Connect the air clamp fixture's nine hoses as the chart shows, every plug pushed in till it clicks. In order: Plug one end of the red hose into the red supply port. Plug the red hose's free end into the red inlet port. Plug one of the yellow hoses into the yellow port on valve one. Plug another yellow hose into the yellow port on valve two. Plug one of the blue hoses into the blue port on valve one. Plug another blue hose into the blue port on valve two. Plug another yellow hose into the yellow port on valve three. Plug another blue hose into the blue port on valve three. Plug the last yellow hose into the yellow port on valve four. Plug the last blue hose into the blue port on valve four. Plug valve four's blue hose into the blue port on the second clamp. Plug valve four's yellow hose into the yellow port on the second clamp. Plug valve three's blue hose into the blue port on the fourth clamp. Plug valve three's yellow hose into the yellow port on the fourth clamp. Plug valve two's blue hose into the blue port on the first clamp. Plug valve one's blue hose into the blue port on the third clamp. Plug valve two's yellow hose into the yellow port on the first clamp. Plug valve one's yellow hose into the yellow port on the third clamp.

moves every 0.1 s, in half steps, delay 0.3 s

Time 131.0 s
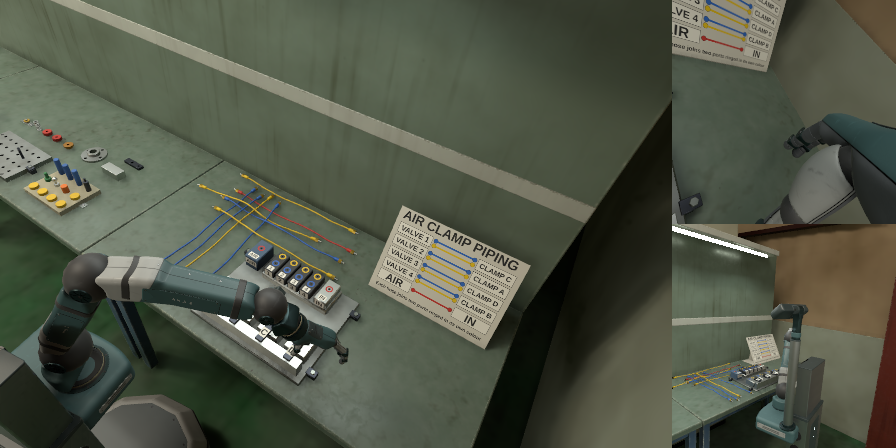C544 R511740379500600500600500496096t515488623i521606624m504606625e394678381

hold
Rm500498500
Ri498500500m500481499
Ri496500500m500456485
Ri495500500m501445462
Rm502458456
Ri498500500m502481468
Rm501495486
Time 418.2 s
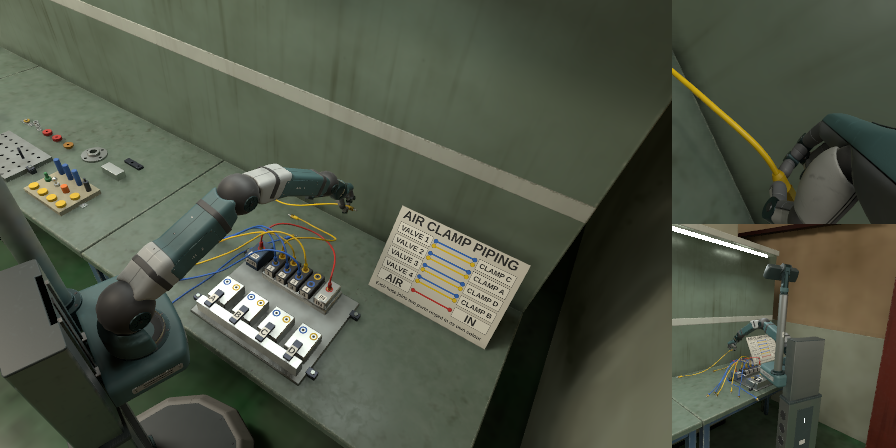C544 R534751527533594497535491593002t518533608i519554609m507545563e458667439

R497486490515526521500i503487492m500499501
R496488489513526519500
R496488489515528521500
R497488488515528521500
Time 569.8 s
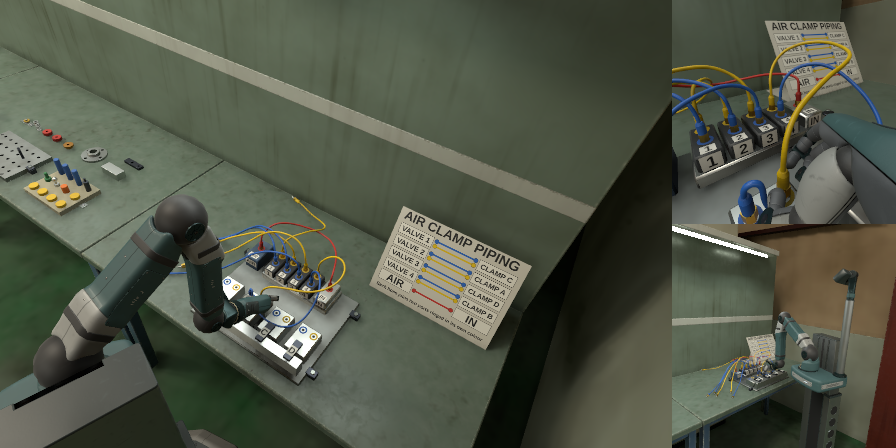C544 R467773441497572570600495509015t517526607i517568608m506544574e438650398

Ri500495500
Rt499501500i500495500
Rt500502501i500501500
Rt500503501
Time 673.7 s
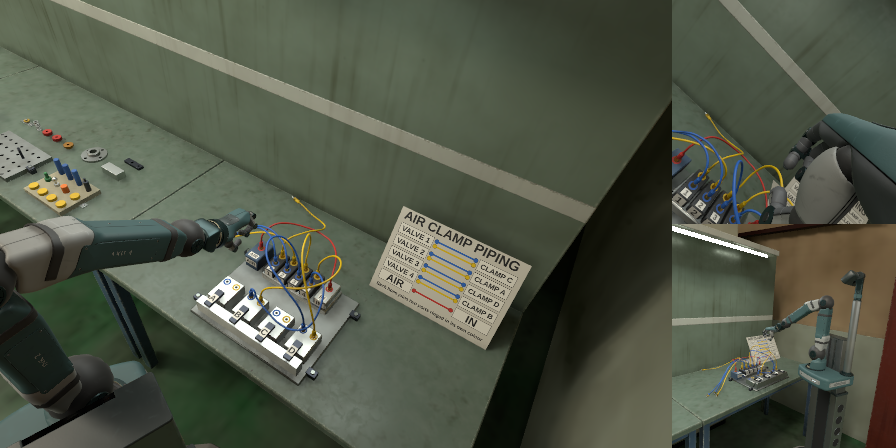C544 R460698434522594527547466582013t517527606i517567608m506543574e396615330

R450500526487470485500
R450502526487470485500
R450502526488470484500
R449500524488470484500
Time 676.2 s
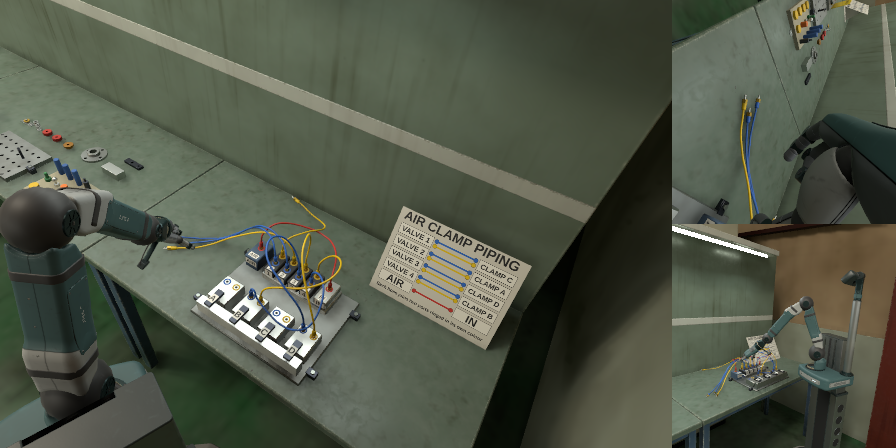C544 R412731459554577534435513575044t515506621i515587621m506543574e401619362

B542500500
B552500500
B558500501
B561500501
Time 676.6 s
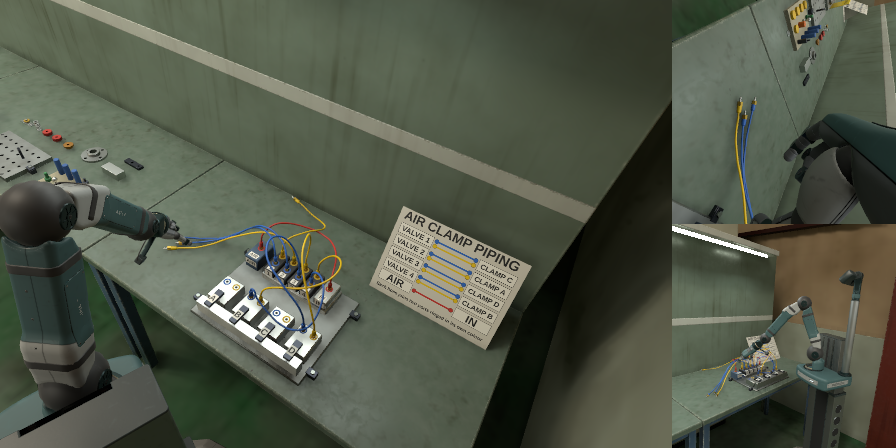C544 R408730464554577534435513575044t515506621i515587621m506543574e397619367

B561500500
B559500500
B554500500
B545500500
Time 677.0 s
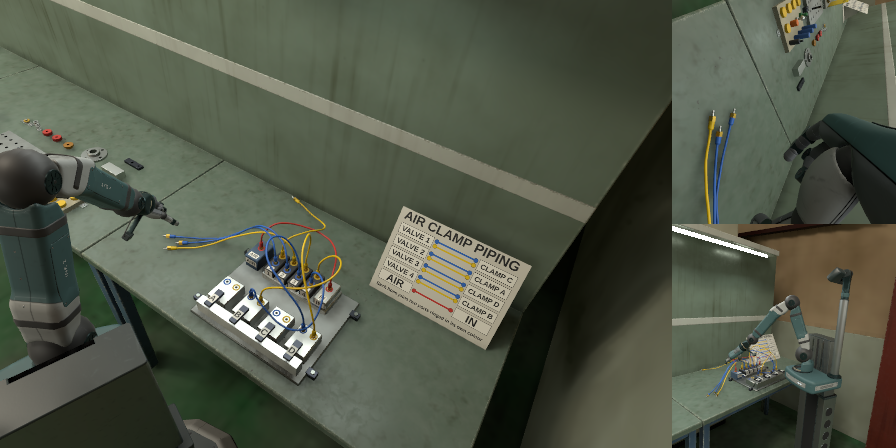C544 R395731481554577534435513575044t515506621i515587621m506543574e382619387

B534500500
B522500500
hold
hold
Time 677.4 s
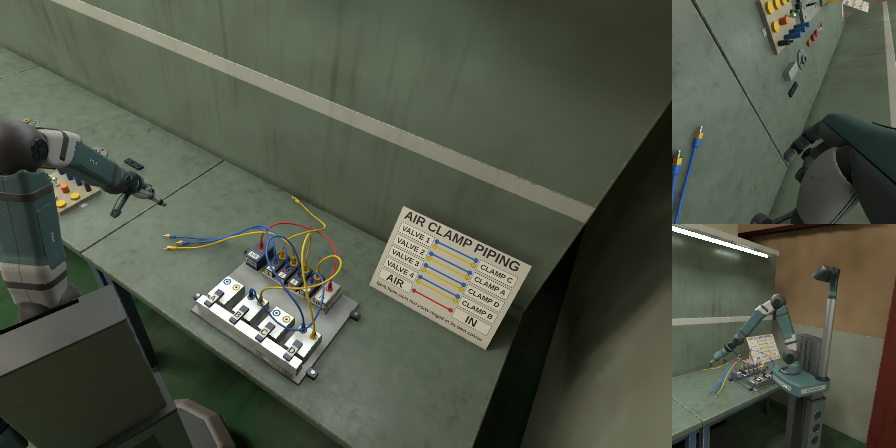C544 R380731501554577533435513575044t515506621i515587621m506543574e368619406

hold
hold
hold
hold
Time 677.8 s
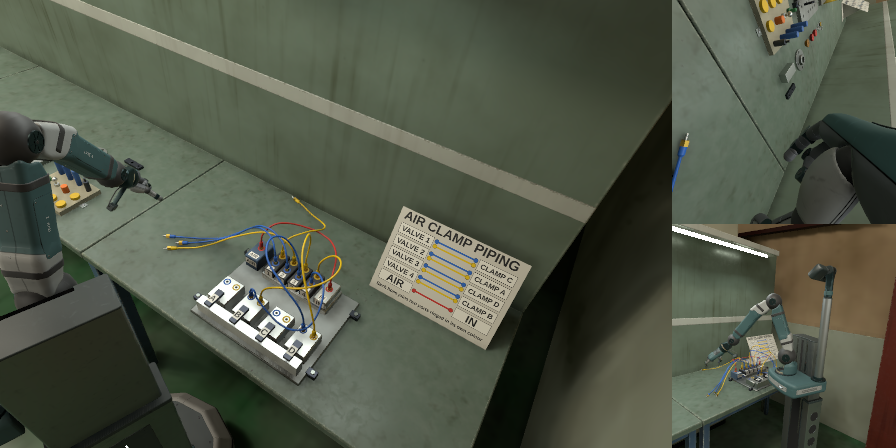C544 R375731507554577533435513575044t515506621i515587621m506543574e365619410

hold
R505520493500502500500
R511542487
R517562481500504500500
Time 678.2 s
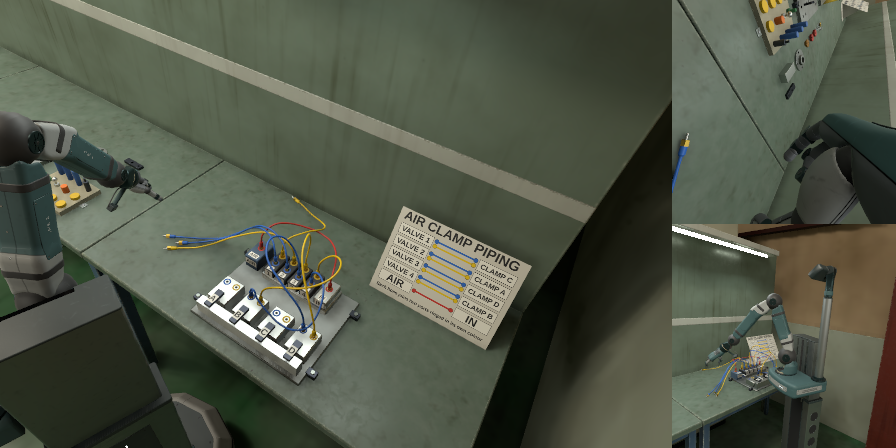C544 R375731507554577534435513575044t515506621i515587621m506543574e365619410

R522576478500506500500
R520588479
R517596481500504500500
R513600483
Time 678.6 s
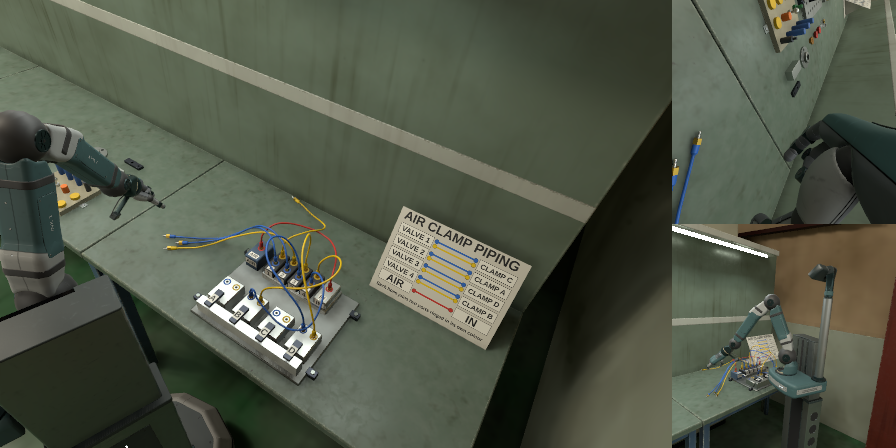C544 R377739504554577532436513576044t515506621i515587621m506543574e366621415

R510598490502502499500
R506590494
R501580497500500500500
R499562498
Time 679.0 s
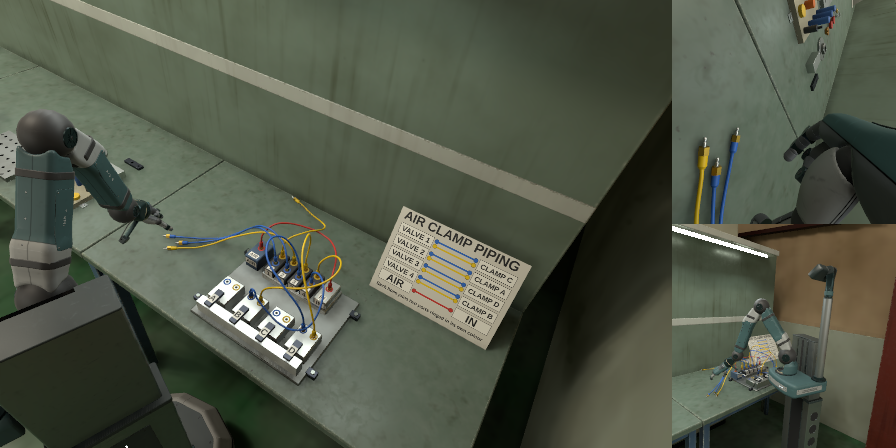C544 R381759500556577530439513578044t515506621i515587621m506543574e369630432

R499542498
R499522498
hold
hold
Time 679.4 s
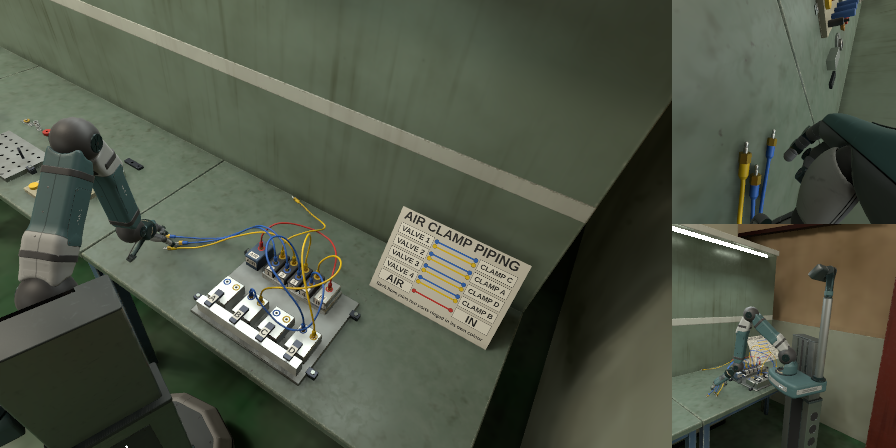C544 R382777499556577530439513578044t516506621i515587621m506543574e371643447

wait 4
R498500501
hold
hold
hold
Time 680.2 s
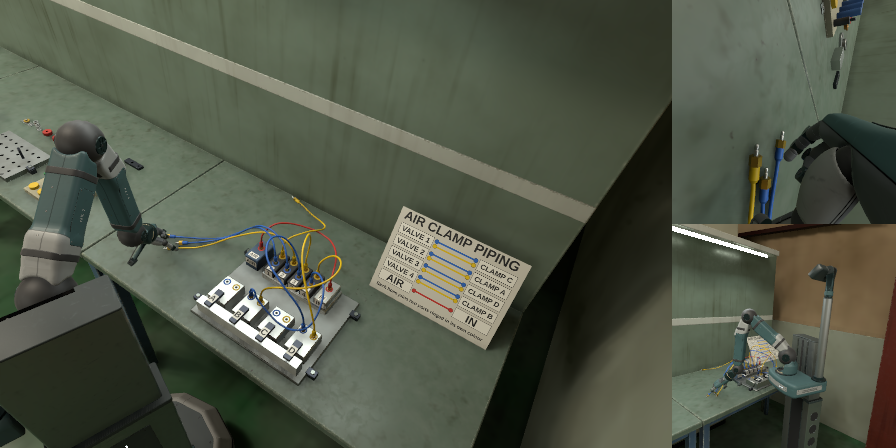C544 R382780499556577531439513578044t516506621i515587621m506543574e371646449

R503516501
R503530501
R503532501
R501528502
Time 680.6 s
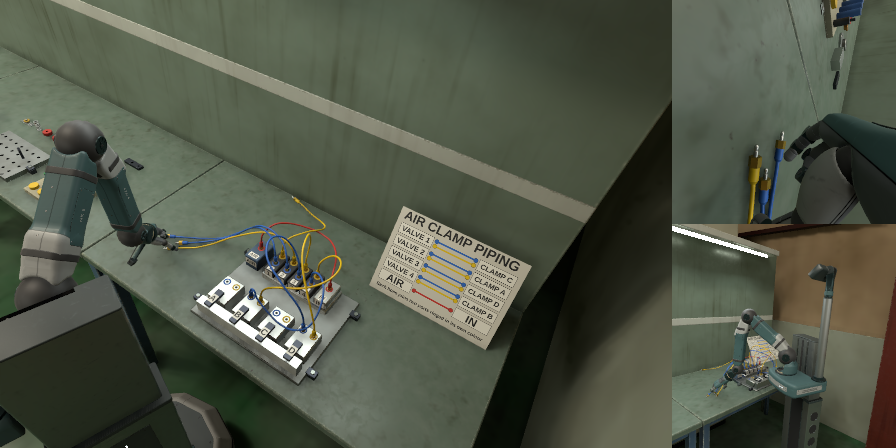C544 R382780499556577531439513578044t516506621i515587621m506543574e371646449

R510516517501502502500
R520508535501504502500
R525502543500504500500
R527500547500504500500
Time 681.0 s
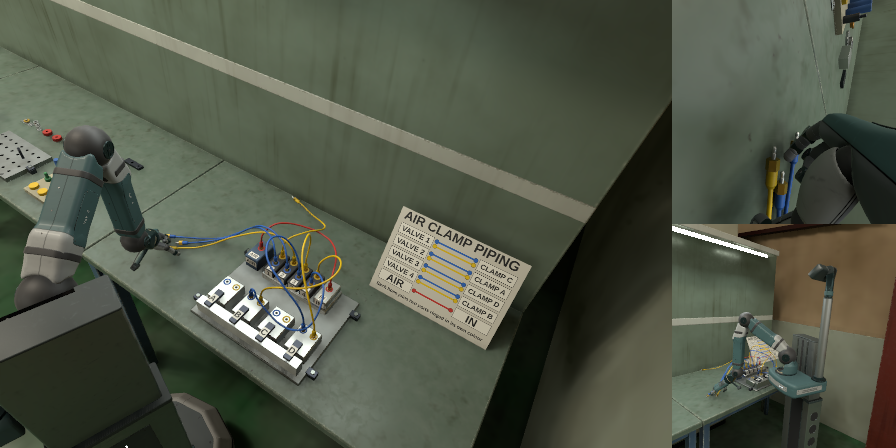C544 R383786500556577530439513578044t516506621i515587621m506543574e372651453

R528500549500504500500
R524500542500504500500
R508500514
R487500482500498500500
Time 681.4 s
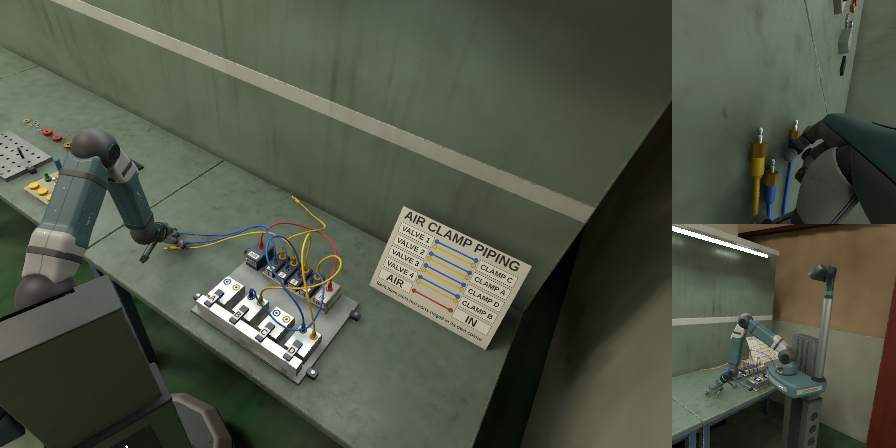C544 R388787510557577528442513581044t516506621i515587621m506543574e374654455

R475500461500496500500
R472500456500496500500
R473500453500496500500
R477500451500496500500
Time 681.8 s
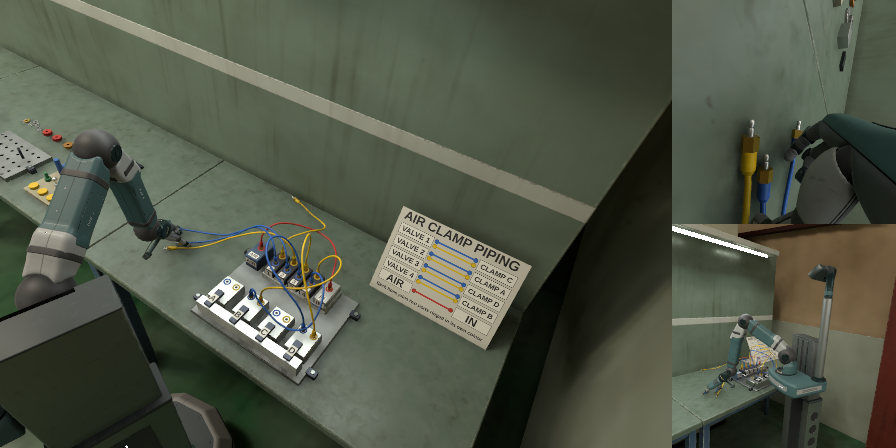C544 R389787512557577528443513581044t516506621i515587621m506543574e375654455

R489500449
R502500448500502500500
R514500448500504500500
R521500449500506500500
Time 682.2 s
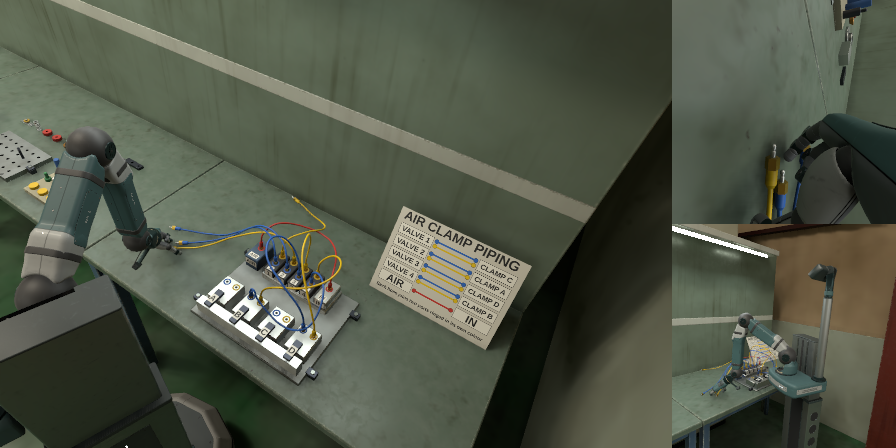C544 R383787500556577530440513579044t516506621i515587621m506543574e372653454

R525500451500508500500
R524498454500508500500
R520482463500508500500
R512462477
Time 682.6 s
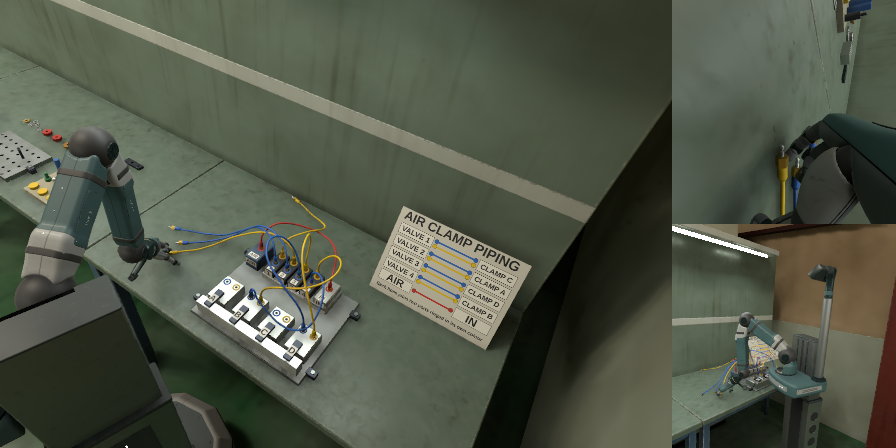C544 R386787489557577528443513581044t516506621i515587621m506543574e374652453

R507454489
R505458497
R503476501
hold
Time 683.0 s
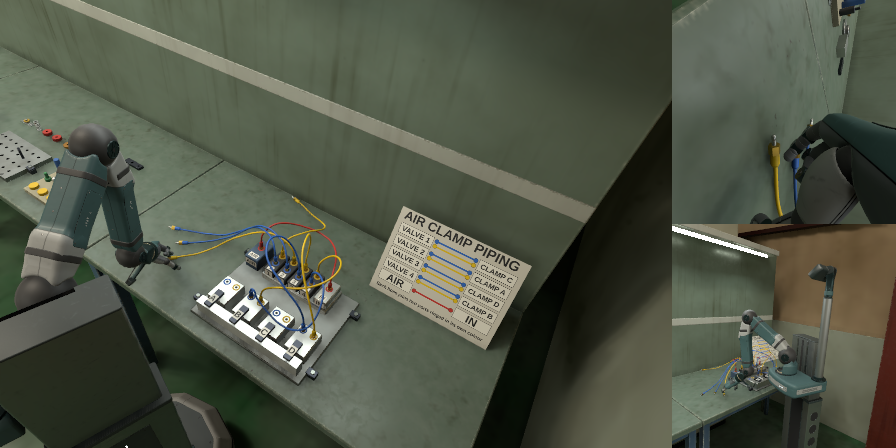C544 R389783482558577526446512584044t516506621i515587621m506543574e377648450

hold
hold
hold
hold
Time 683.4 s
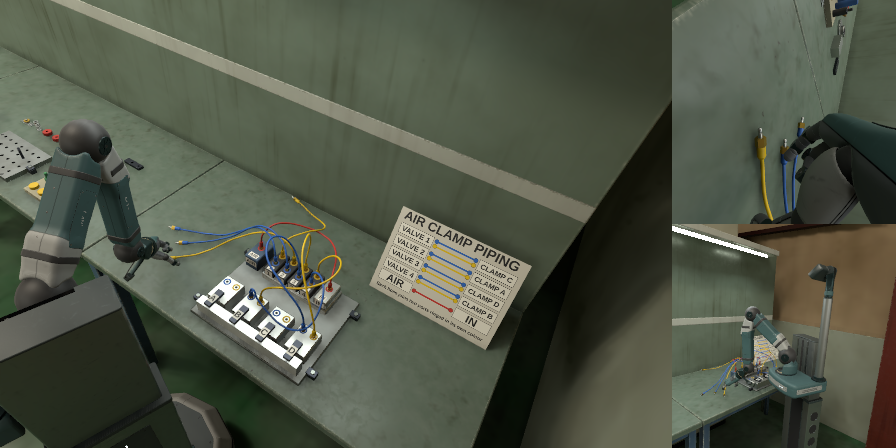C544 R389777482558577526447513584044t515506621i515587621m506543574e376642445

hold
hold
hold
hold
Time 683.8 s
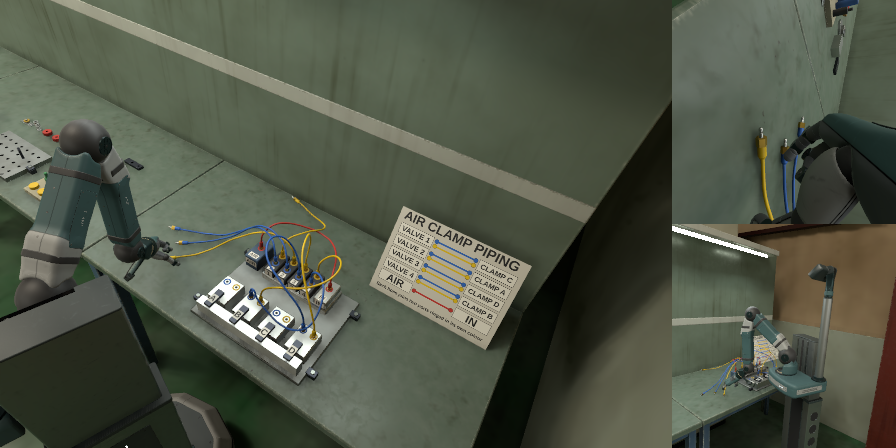C544 R389777482558577526447513584044t515506621i515587621m506543574e376642445

hold
R502474508498502501500t500502497i500496493
R503452514498504504500t501511489i501489486
R502450508495512512500t501512486i501489487
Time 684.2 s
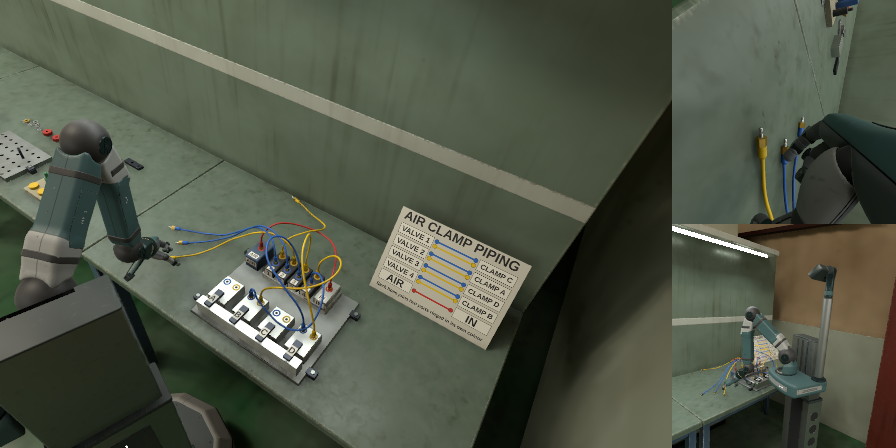C544 R389777482558577526447513584044t515506621i515587621m506543574e376642445

R501462502492520518500t500510489i501490493
R500476504490524522500t501508495i501492499
R501490509489526525500t500504499i500495500
R502498511489528525500i500497500
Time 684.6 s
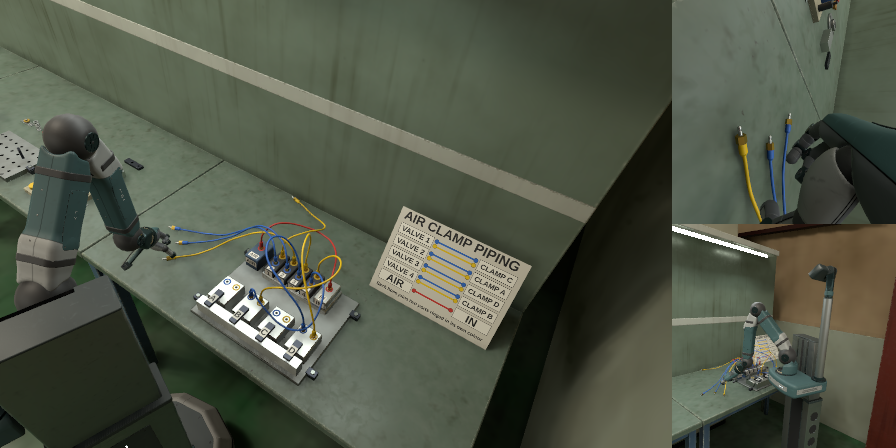C544 R390769483555581520451512587027t516517609i516575608m506543574e375634437

R504498511488528523500t500501500
R504498511490528522500t500501500i500499500
R503498512489528520500t500499500
R503498512489528520500t500502499i500496499m500500499
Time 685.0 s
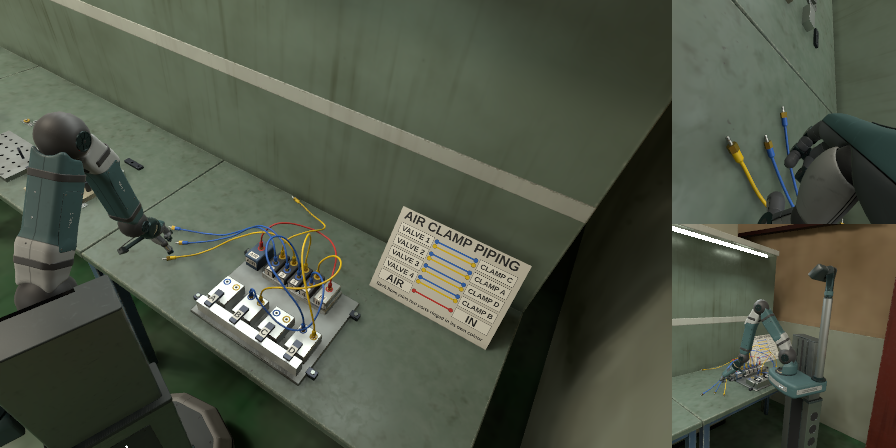C544 R389767484541591503467512594019t516522607i517569608m506543574e374630431

R503498512490530519500t501502500i500499500m500501500
R504500511490530519500t500503499i500498499
R504500511488530519500t501501500i500502500m500500501
R504500511489530518500t500501500
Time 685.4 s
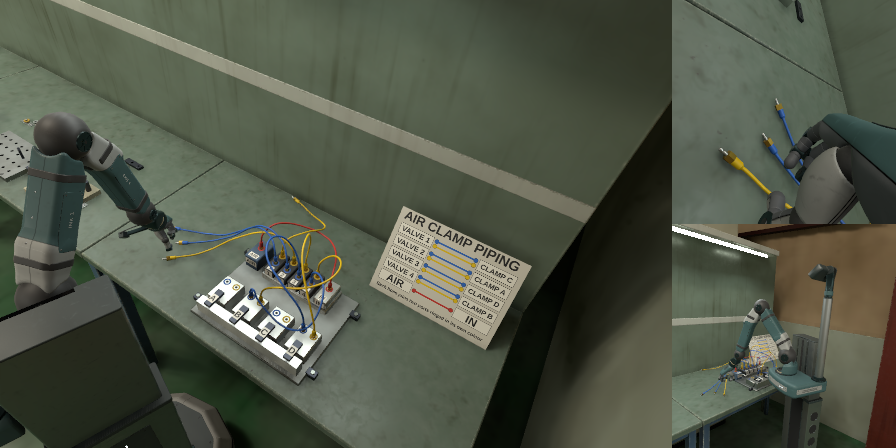C544 R389767486525596488486516598017t516523606i517567607m506543574e375630431

R503500510488532516500
R503500510488532516500
R504500511487532514500
R504500511487532514500
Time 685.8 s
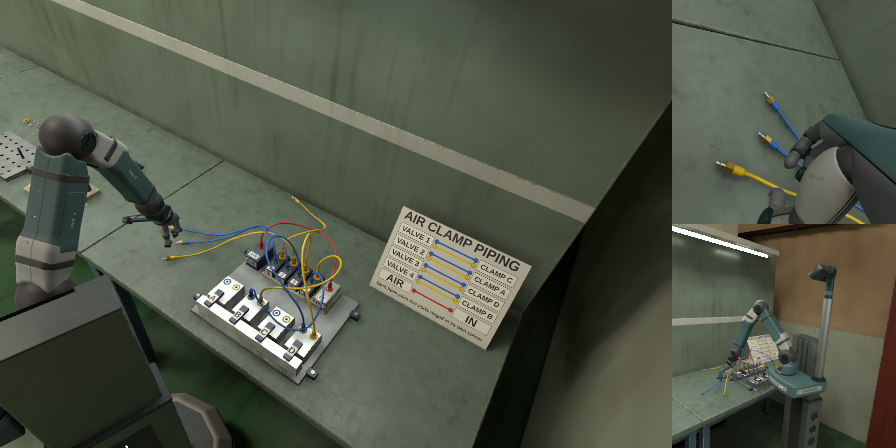C544 R390767488508597476507524597015t517525606i517568607m506543574e376631432

R503500510489532513500
R502500508488532511500
R503500510488532511500
R505500509487532510500
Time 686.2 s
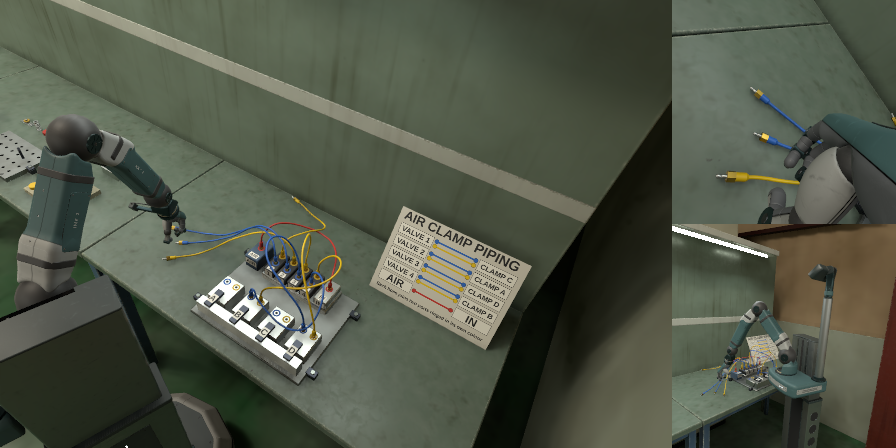C544 R389767490490594467527535590015t517526606i517569607m506543574e378633434

R505502509485532511500
R503500510487534510500
R503500510486534508500
R504500507486532508500
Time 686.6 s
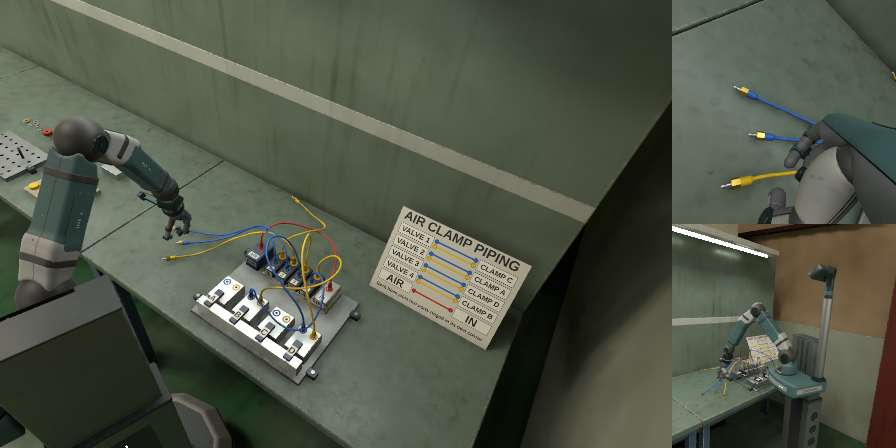C544 R390767492473589462544546577015t517526606i517569607m506543574e379635437

R502502508485532506500
R502502508485534506500
R502500508486534503500
R502500508486532503500
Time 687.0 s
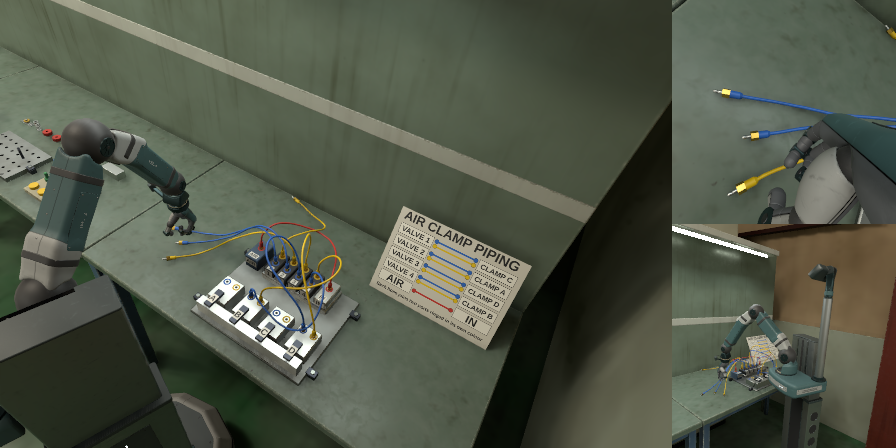C544 R390767494458582462558557558015t517526606i517569607m506543574e381638440

R502500508483532503500
R501502509483534503500
R501502509484534500500
R500502507484532500500
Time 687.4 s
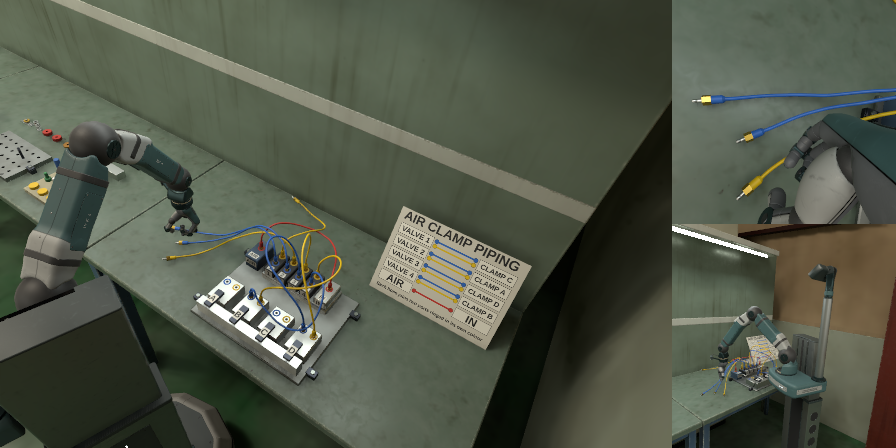C544 R390766496447577465567563538015t517526606i517569607m506543574e382642443

R501500506483532498500
R501500506483532498500
R501500509482532497500
R499500510482532497500
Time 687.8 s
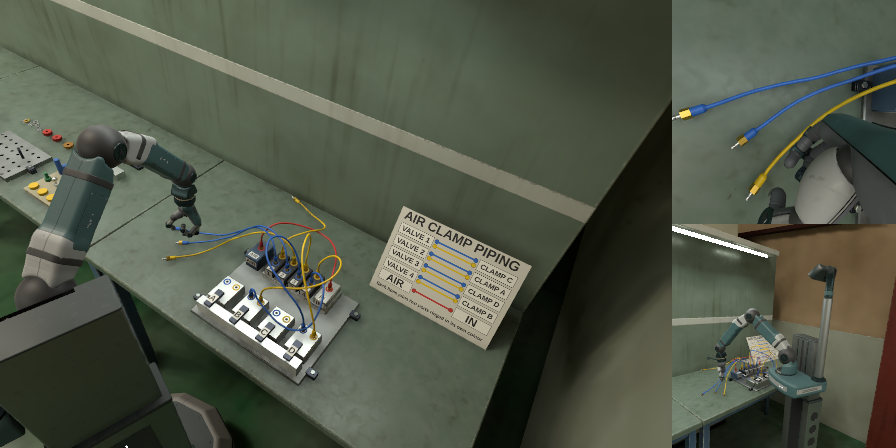C544 R390767498437572471574567508015t517526606i517569607m506543574e383646446

R500500507481530495500
R500500507481530495500
R501500509480530493500
R501500509479530491500
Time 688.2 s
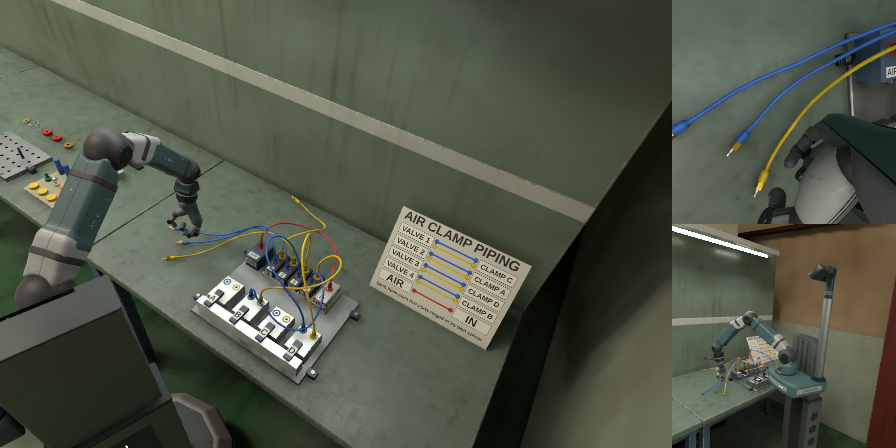C544 R390767500433571477574565484015t517526606i517569607m506543574e384650450

R500500507479530491500
R500500507481530490500
R500500507480528489500
R499498510480528489500
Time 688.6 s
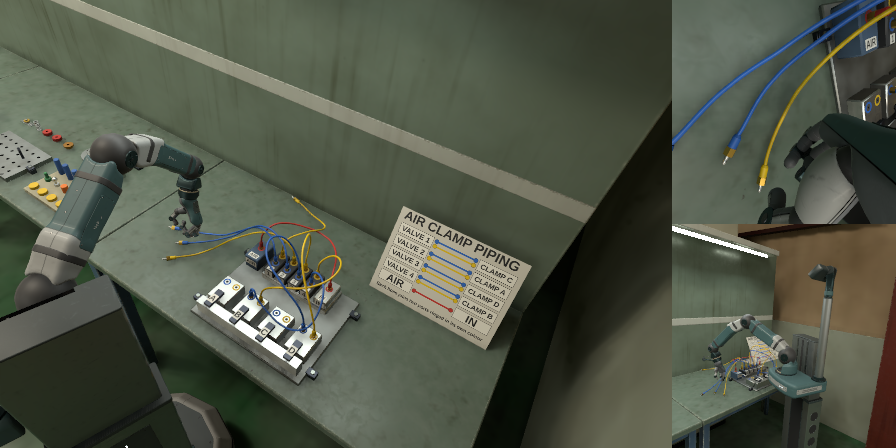C544 R389767502432571482570555454015t517526606i517569607m506543574e384656453

R498498508479526487500
R498500508479526487500
R499500510478526485500
R499500510477526483500
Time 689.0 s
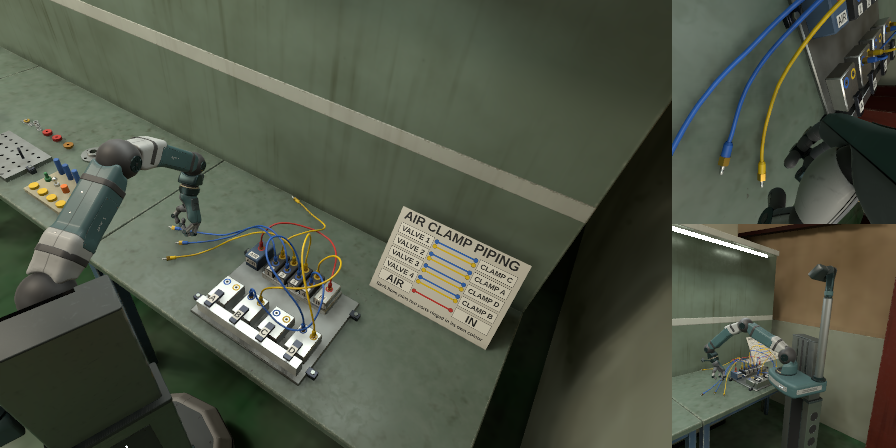C544 R389766504435575486562540432015t517526606i517569607m506543574e384662457

R499500510478524482500
R498506508478522482500
R498516508478522482500
R500546507482516485500
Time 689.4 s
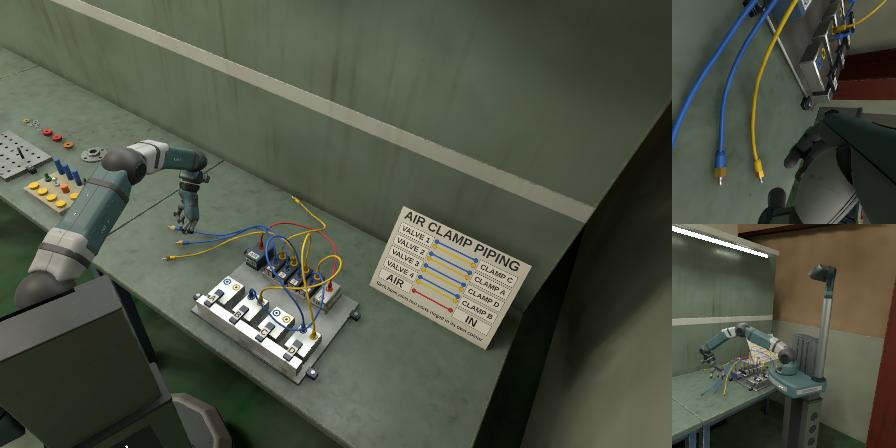C544 R389766506441579485552523418015t517526606i517569607m506543574e384670461

R500570504487512489500
R501568502
R500550500499502498500
R500526500
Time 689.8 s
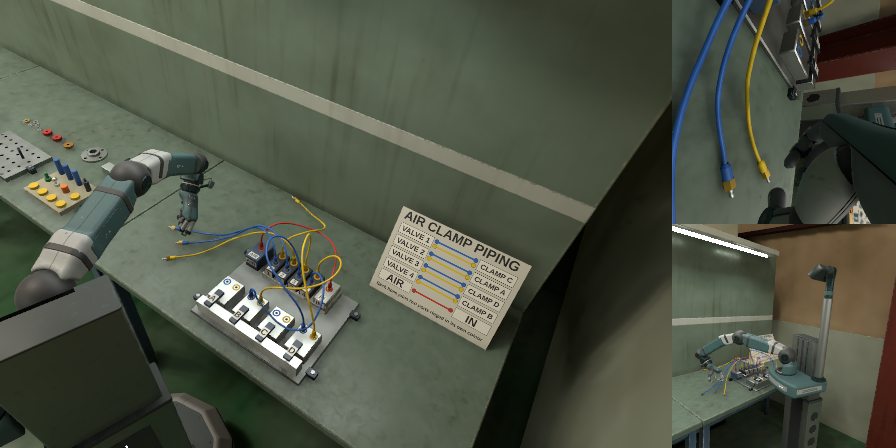C544 R389773507450584480539502408015t517526606i517569607m506543574e383684465

hold
hold
R502500499
hold
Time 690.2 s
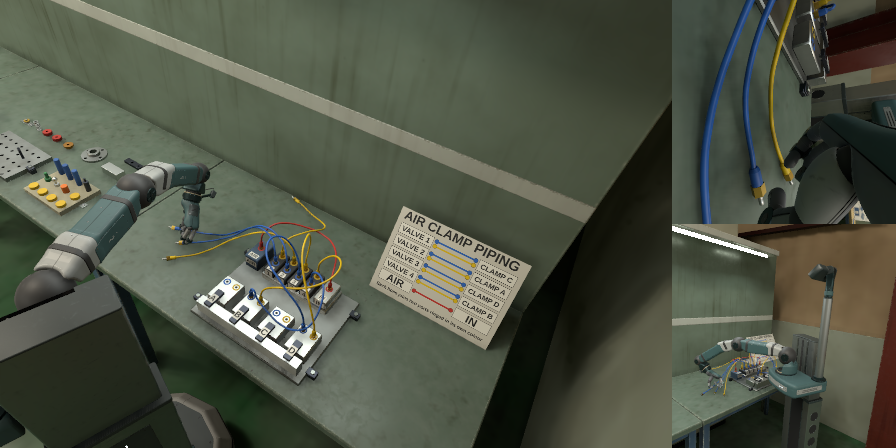C544 R389782508451585480537499407015t517526606i517569607m506543574e383695467

R500500500
R500512500
R499532498
R499542498502500499500
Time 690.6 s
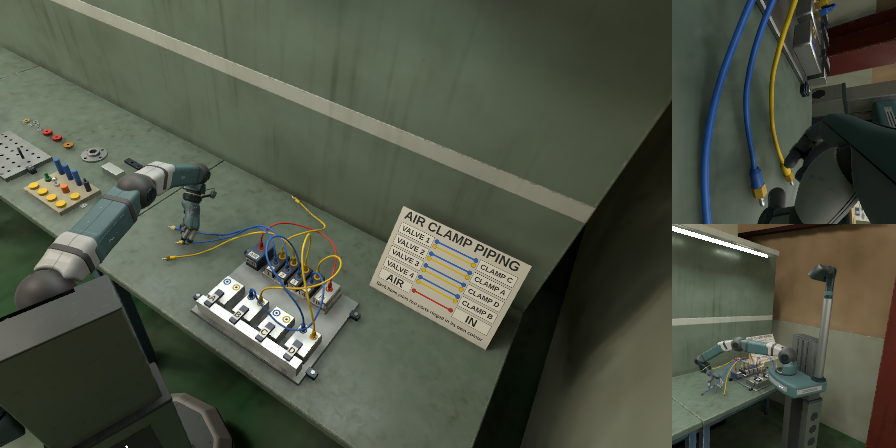C544 R389783508451585480537500407015t517526606i517569607m506543574e383695467

R498538501
R500524500
R499512498
hold
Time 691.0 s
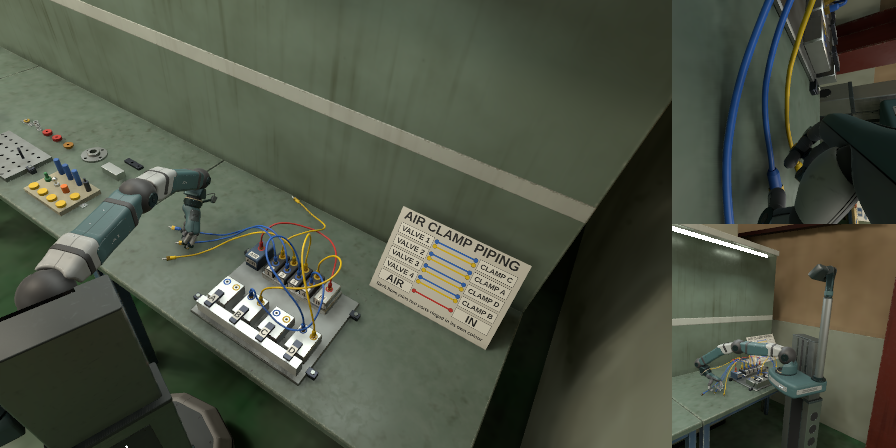C544 R389789507451585480537500407015t517526606i517569607m506543574e383699467

Ri500500501
hold
R500502500
R500500500t501499501
Rt501504500i500496501
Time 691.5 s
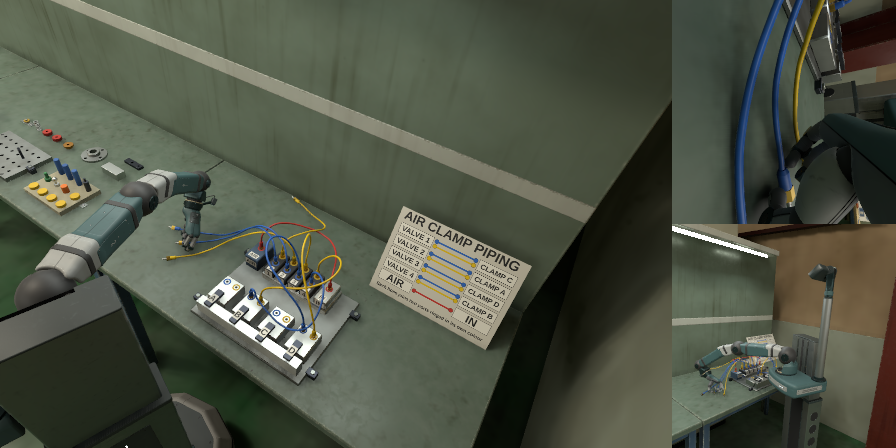C544 R389791507451585480537500407015t517526606i517568607m506543574e383702467

R502500499t501505500
Ri500495500
Ri501495500
Ri501495500
Rt499497500i500495500
Rt499496500i500495500
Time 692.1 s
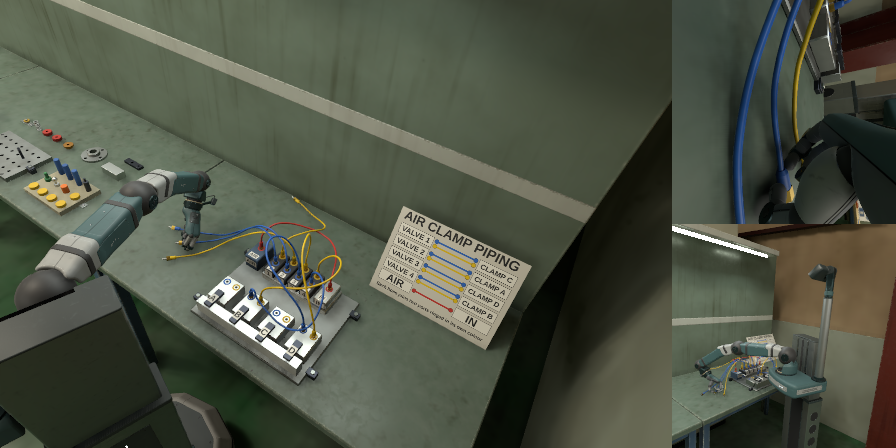C544 R389791507451585480537500407009t518530606i518565608m506543574e383701467

Ri500496500
Ri501496500
Ri500496500
Ri500496501
